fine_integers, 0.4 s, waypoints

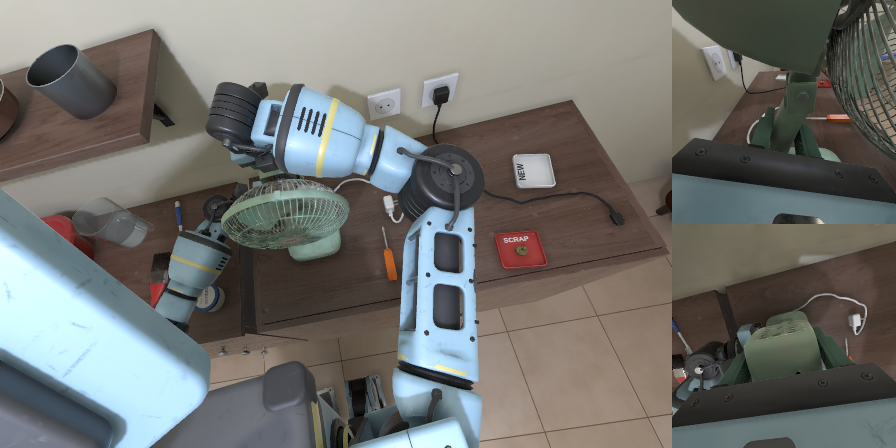R 580 -157 273, 28 -4 -96, -11 -99 1, 76. L 555 -172 143, -10 -99 -13, -96 13 -25, 26. Base. Camera 168 -262 786, 42 5 -91, -26 -95 -18
58041,-15718,27302,30839,-1636,4383,7558,55471,-17169,14346,10706,-15470,12512,2643,0,0,0

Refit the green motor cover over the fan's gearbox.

57167,-15523,26648,30895,-1670,3905,6736,56142,-17326,14351,10974,-15114,12093,1807,8,10,-1
